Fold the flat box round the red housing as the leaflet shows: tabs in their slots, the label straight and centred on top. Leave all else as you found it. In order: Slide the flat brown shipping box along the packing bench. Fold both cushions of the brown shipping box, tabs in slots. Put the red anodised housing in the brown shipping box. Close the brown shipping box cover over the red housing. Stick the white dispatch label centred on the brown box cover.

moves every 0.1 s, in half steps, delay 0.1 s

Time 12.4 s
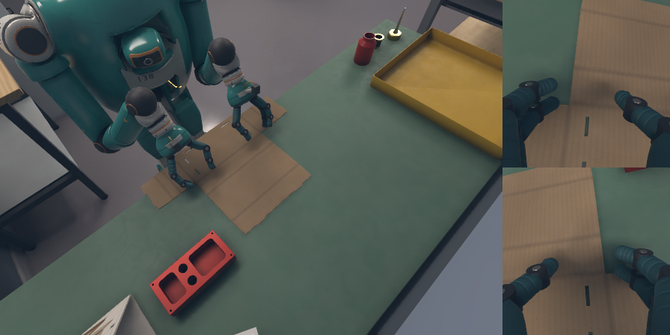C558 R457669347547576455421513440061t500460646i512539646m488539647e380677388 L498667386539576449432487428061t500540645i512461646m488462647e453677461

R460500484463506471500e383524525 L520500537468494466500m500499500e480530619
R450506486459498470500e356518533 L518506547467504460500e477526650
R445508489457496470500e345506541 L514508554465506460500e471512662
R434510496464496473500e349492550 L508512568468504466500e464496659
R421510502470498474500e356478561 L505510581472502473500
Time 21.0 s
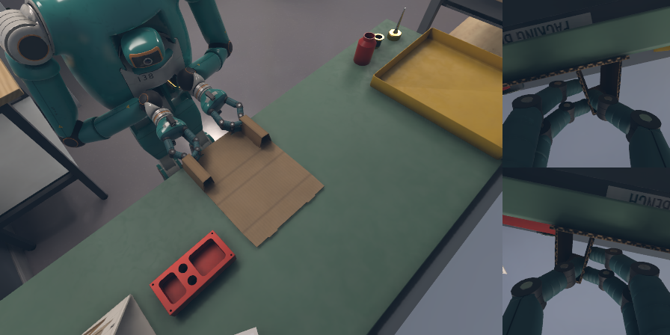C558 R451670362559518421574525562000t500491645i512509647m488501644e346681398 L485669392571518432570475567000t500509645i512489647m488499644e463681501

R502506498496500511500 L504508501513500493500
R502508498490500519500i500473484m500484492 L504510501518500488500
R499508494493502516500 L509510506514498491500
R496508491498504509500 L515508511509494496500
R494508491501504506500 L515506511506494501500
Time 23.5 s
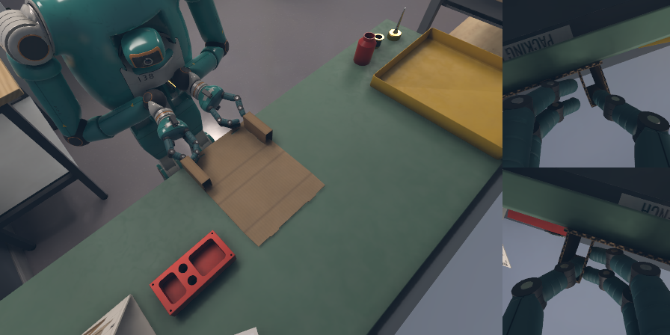C558 R450671361553518417575535555000t500491645i512510647m488502644e348682400 L483670400578516439562465570015t500516645i512482646m488486646e459681504

L490486502449508539500i500503500e503492534
Rm500486494 L495484495439510548500
L496484493437512550500
L498484490439512552500
L499484488440512554500
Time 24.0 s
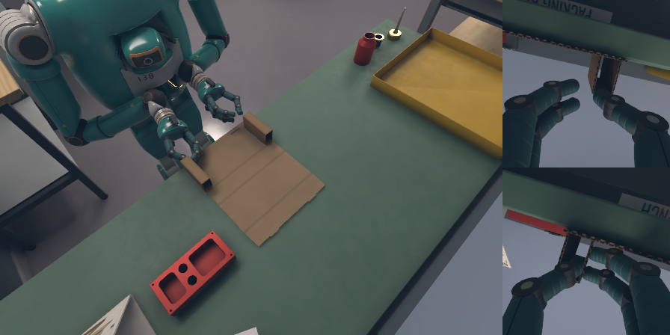C558 R450671361553518417575535555000t500491645i512510647m488502644e348681400 L481665399565510424569534564014t500516645i512485647m488486646e459678514

L503484483447506558500e493500504
L505484476457502566500e488506484
L508482472462502571500e486510472
L510482469462502571500e487510468
L511484467462502571500
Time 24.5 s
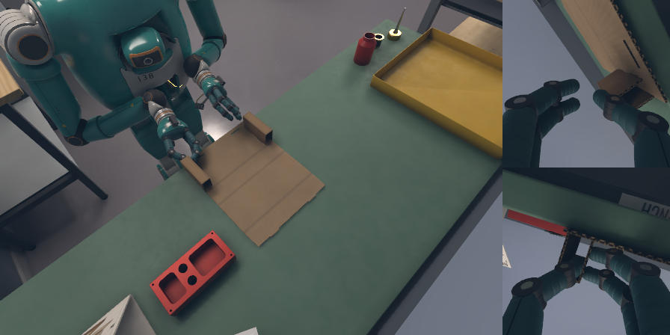C558 R450671361553518417575535555000t500491645i512510646m488502644e348682400 L482660392555514418530588535014t500516645i512485647m488486646e456680510

L513484467464500571500
L515488464471496576500
Ri500470481m500487495 L517492464480492578500
L518494461488490578500e492508414
L520498461494488579500e494502403
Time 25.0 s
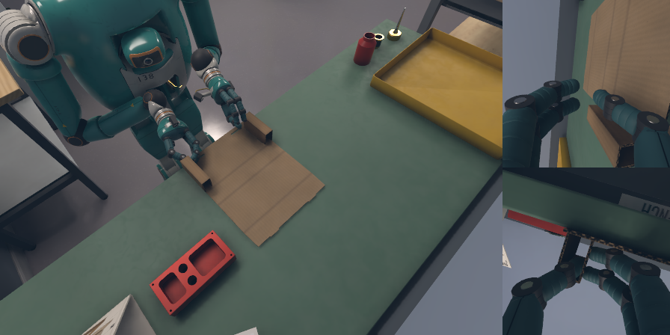C558 R450671361552518417575535555000t500491645i512510646m488502645e348682400 L486657383544530415462592512014t500516645i512485647m488486646e452682494

L520500459496488578500
L520502459497488580500
L518510457500484578500e497484398
L513516456506478574500e513478405
L508526451515470572500e528472408
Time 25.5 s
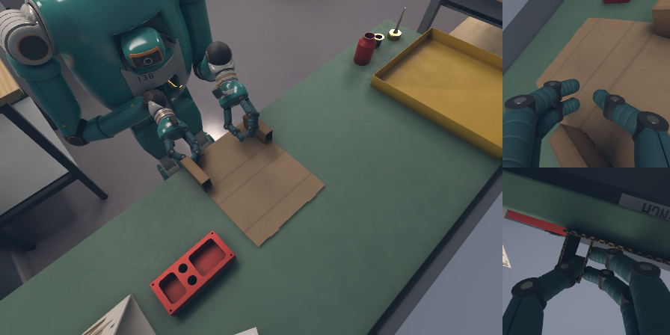C558 R450671361552518417575535555000t500491645i512510646m488502645e348682400 L490660371524555420410543502014t500516645i512485647m488486646e451679467

L506534450523464569500e539466414
L502540453526464564500e534462421
R500502498 L502542459527466558500e533464436
R501492496508500509500 L504542471521472541500e524474458
R504480491518498517500 L506540482513480524500e506488480
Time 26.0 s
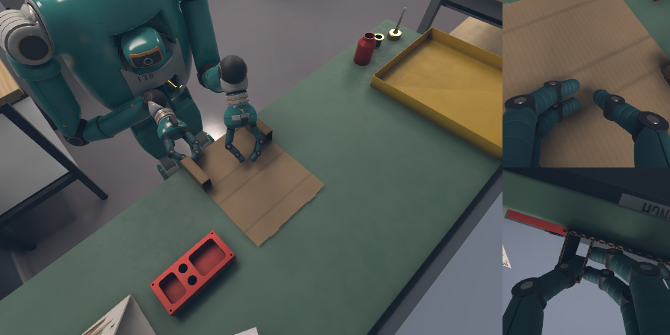C558 R450671361552519417575536556000t500491645i512510646m488502645e348681400 L490669361509579439403494478014t500516645i512485647m488486646e458671450

R509466486527496523500 L502524491506490511500
R516458480533494530500 Lm500497502
R521454475536492533500 Lm500496503
R523456473535492531500 Lm500495504
R522464477530494526500
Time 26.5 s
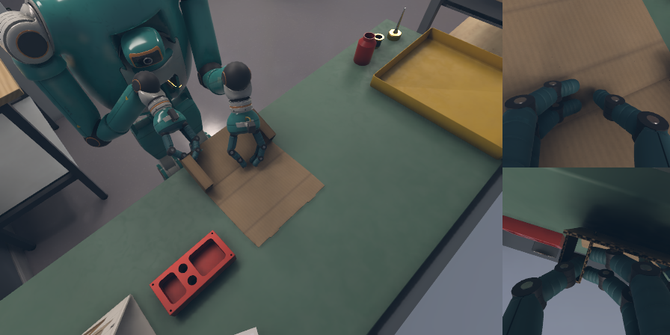C558 R453662357548552430564534569000t500491645i512510646m488502645e366681398 L491672359507582443405489471013t500516645i512485647m488488644e460669446

R517476482522496518500 Lm500494505
Lm500493505
R502498500498500500500 Lm500493505
R488518513479504486500 L498512498m500492506
R479536525466508474500 L498500498m500491506
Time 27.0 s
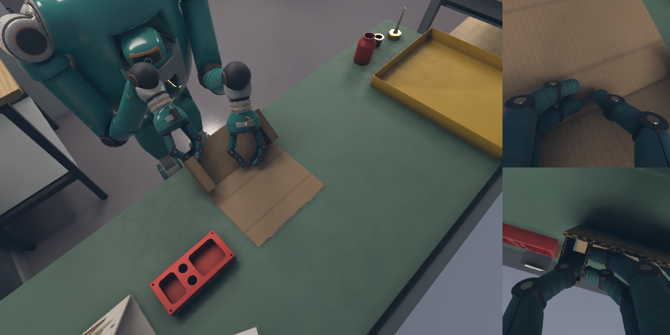C558 R455658354545563436560532573000t500491645i512509646m488502645e382678395 L491671359507582443405489471013t500516645i512485647m488488645e460669446

R477542527463508471500 L498472498
R484538520468504476500 L502448498498500500500m500491504e523484481
R490526512481502486500 L502454498m500500499e524486487
R495514507i500470481m500488495 Lm500504497
Lm500505497
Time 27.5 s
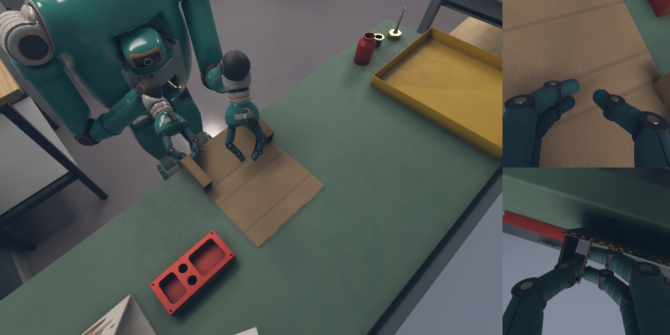C558 R451666359551534421571536561000t500491645i512509646m488502645e357682401 L491663359507582443405488471016t500516645i512485647m488481649e463666442

Lm500503498
hold
hold
hold
L500502498
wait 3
R500504500500500502500t500515493i500484492m500494498 L519462512490504492500t500508500i500492500m500492500
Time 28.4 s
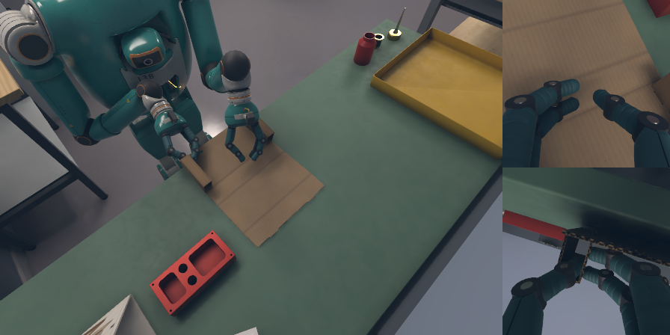C558 R451666359551534421571535561000t500491645i512509646m488502645e356682401 L490663359507582443405488471014t500516645i512485647m488485647e463666443

Rt500501500i500499500m500499500 L536426525482508483500t500517500i500483500m500483500
Rt500499500i500501500m500501500 L536432544478516474500t500524500i500476500m500476500
R500504500498500500500t500498499i500503500m500503500 L526464556479524470500t500526500i500473500m500473500
R500502502t500497499i500504500m500504500 L516486568480530465500t500527500i500472500m500472500
R501500506t500496499i500505499m500510500 L512498575482532461500t500528500i500473500m500472500
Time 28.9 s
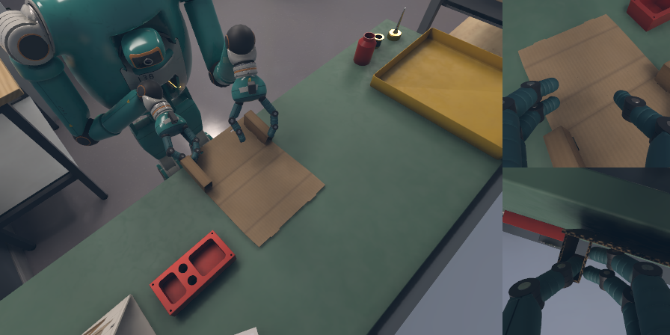C558 R451667359551533421570536561003t500488645i512512646m488504645e355682401 L498650369513569429401505486068t500543646i512458647m488458647e469669449

R500500510498500498500t500496500i500504500m500510501 L513504579481534459500t500527499i500473499m500472499
R497500513497500497500 L512504577482534461500t500519499
R491500516495500495500 L512502577482534461500t500509499i500490499
R486500519492500493500m500502501 L512502577482534461500t500503500
R478498523490500492500 L513502579482534461500i500499500
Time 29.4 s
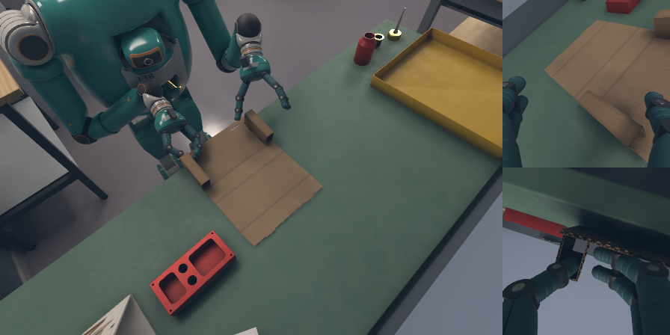C558 R450666363553529420571536560014t500484645i512516646m488514646e354682402 L501650390511550414410541513126t500575645i512427646m488426646e471678478

R476496523492500491500 L511502573482532463500
R483498514495500495500t500499501i500501501 L507502543489520478500
L503502514
hold
Rt500499500 L500502500500500500500
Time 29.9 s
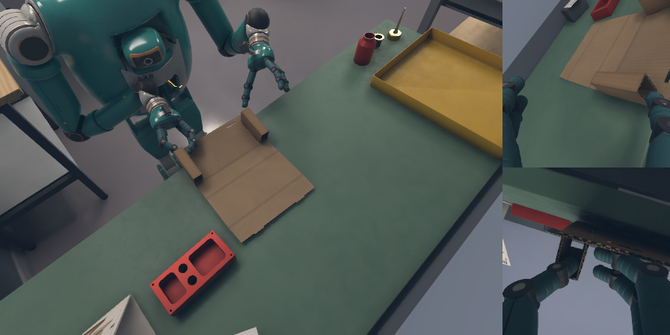C558 R446666366554523419573535558015t500483646i512516647m488515647e347682405 L503650402504539408424561523126t500575646i512426646m488426646e471678502

hold
L500500500
R498500498503500495500t500495500i500505500m500505500 L501500504500502498500
R486498493517498472500t500484500i500515500m500513500 L507502531492514483500
R475494487530496447500t500473499i500526499m500521500 L511504561485526468500
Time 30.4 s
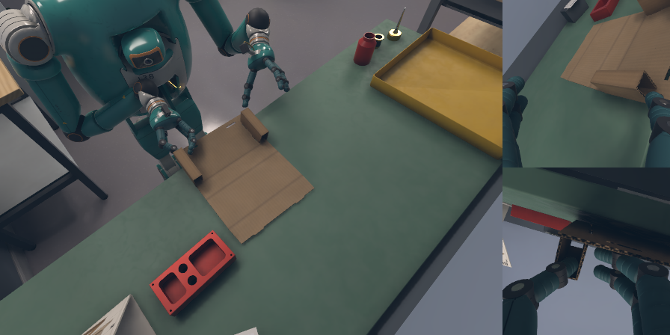C558 R445665365556522420576525560025t500478646i512521647m488519647e344681405 L503650404502536407429566524126t500575646i512426646m488426646e471678506

R470492486537494435500t500472499i500527499m500525500e420480490 L512502577482532461500
R470492482539494432500t500475499i500526499m500527499 L513500573482532463500e488476578
R473492477541494432500t500479500i500524500m500528500 L509500543489520478500
R478490474543494434500t500476500i500520500m500527499 L503500514
R491480465549498441500t500480500i500516500m500520500
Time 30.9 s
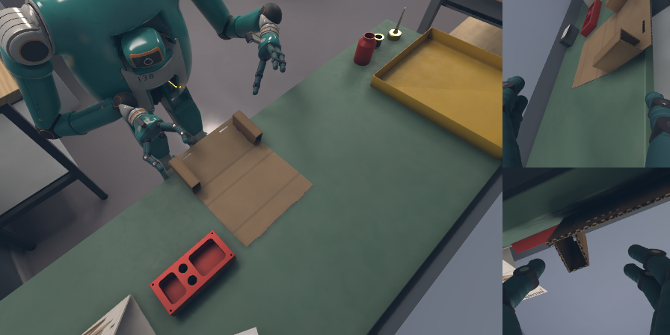C558 R438663360571510430566456561104t500438646i512560647m488559647e325676405 L506650418490526404452583528126t500575646i512426646m488426646e469673523

R500472453557500449500t500486500i500512500m500513500e502500481 L500502500500500500500
R511466445561500452500t500495500i500509499m500508499e520504459
R516466439564500454500i500505500
R515466436564500454500m500502500
R513470434565500460500
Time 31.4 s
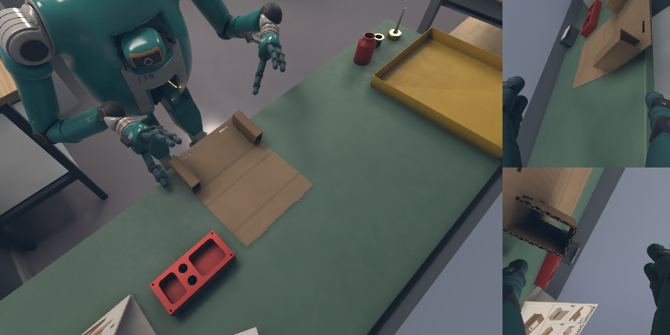C558 R441654345576514436533408519126t500425645i512574647m488574646e329676396 L506650418490526404452583528126t500575646i512426646m488426646e469673523

R505480427566502484500
R500488420568500510500
R495494419567498527500
R491500420564496533500
R488500415567496535500 L500500500
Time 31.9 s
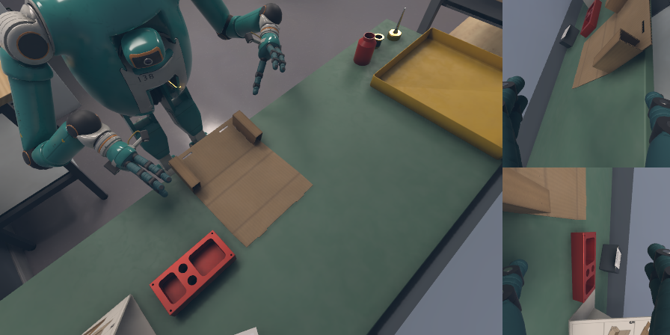C558 R440652326573548451536413467126t500425645i512574647m488574647e337670370 L506650418490526404452583528126t500575646i512426646m488426646e469673523

R487500411569496537500
R488500417567496535500
R490500422562496530500
R491502430555498527500
R493502438546498525500e546418445
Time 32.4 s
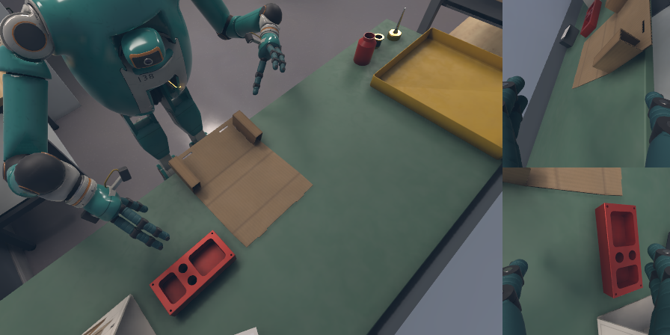C558 R436652303551586499558465427126t500425645i512574647m488574647e355644339 L506650418490526404452583528126t500575646i512426646m488426646e469673523

R492504444541498522500e535412452
R493504446537498521500e538412459
R494502462525500513500e533436475
R497502484511502506500
hold
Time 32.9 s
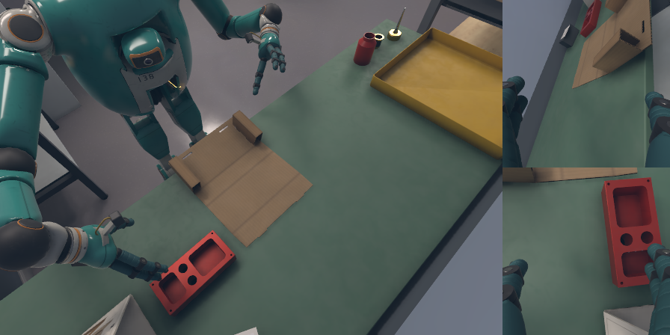C558 R434652293539589525562495422126t500425645i512574647m488574647e364626330 L506650418490526404452583528126t500575646i512426646m488426646e469673523

hold
hold
hold
R500500498 L500498500
R500500498
L500498500
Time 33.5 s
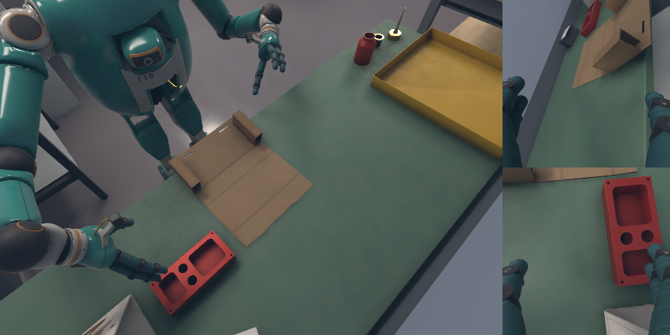C558 R434653293539589525562495422126t500425645i512574647m488574647e364626330 L506650418490526404452583528126t500575646i512426646m488426646e469673523

hold
hold
hold
B507500504
B519501513
R505504495 L503502497500500500500 B532502522
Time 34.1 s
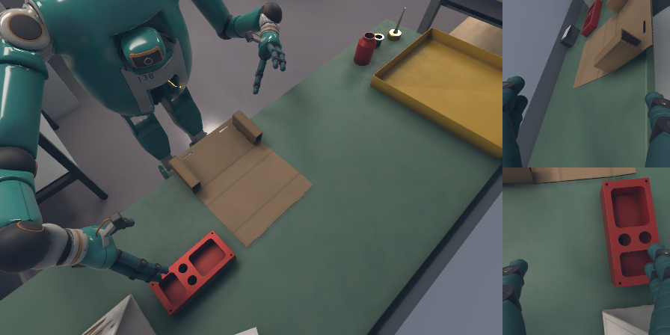C558 R438652292539589525563494423126t500425645i512574647m488574647e368626327 L508649418491526404452584527126t500575646i512426646m488426646e470673521

B535502524
B528501519
B512500508
L491496506
hold
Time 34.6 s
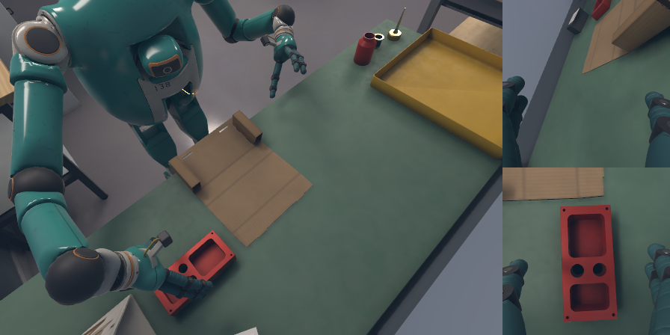C558 R456653285537589527567495426126t500425645i512574647m488574647e384626318 L518650415496526403451583524126t500575646i512426646m488426646e474673517

hold
hold
hold
hold
hold
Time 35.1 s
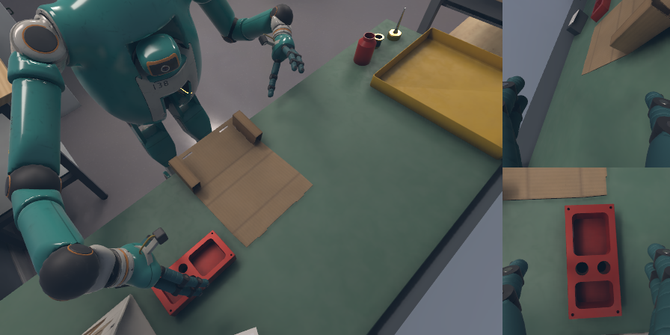C558 R455653285537589527567495426126t500425645i512574647m488574647e383626318 L518650416496526403451583524126t500575646i512426646m488426646e474673517

R500500500
hold
R502506500t500505500i500495500m500495500
R505528497t500512500i500488500m500488500
R511550496t500512500
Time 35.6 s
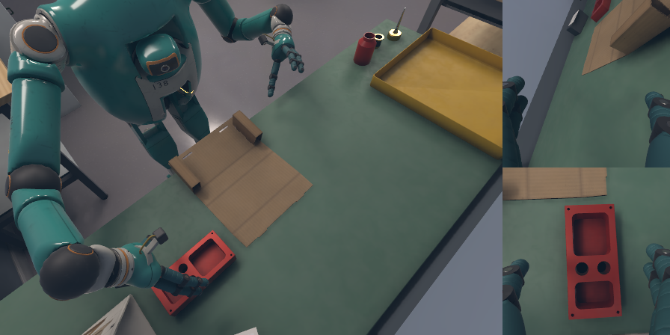C558 R456654285537589527567495426125t500428646i512571647m488571647e383626318 L518650416496526403451584524126t500575646i512426646m488426646e474673517

R515560493t500510499i500490499m500490499
R515558493t500507499i500490499m500490499
R507554496t500505500i500489500m500489500
R502546500t500505500i500488500m500488500
R500534500t500506500i500488500m500488500
